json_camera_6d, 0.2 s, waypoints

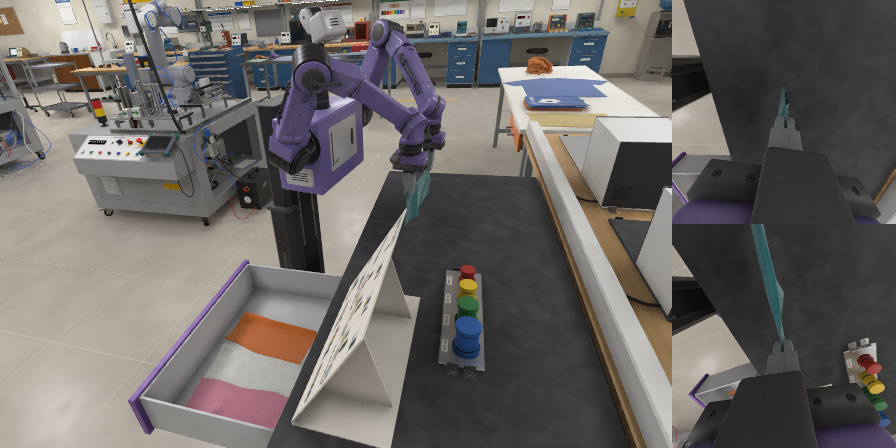R 229 -106 1220, 7 86 50, 89 18 -43, 2. L 324 -201 1373, 7 86 50, 89 18 -43, 2. Base. Camera 1502, -7 -86 -50
{"right": {"position": [0.229, -0.106, 1.220], "rotation": [0.458, -0.475, 0.751, 0.886, 0.177, -0.429], "gripper": 0.002}, "left": {"position": [0.324, -0.201, 1.373], "rotation": [0.459, -0.471, 0.753, 0.886, 0.175, -0.430], "gripper": 0.002}, "base": [0.000, 0.000, 0.000]}

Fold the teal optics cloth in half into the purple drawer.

{"right": {"position": [0.229, -0.105, 1.219], "rotation": [0.459, -0.475, 0.751, 0.885, 0.177, -0.429], "gripper": 0.000}, "left": {"position": [0.324, -0.201, 1.372], "rotation": [0.459, -0.471, 0.753, 0.886, 0.177, -0.429], "gripper": 0.000}, "base": [0.000, 0.000, -0.111]}
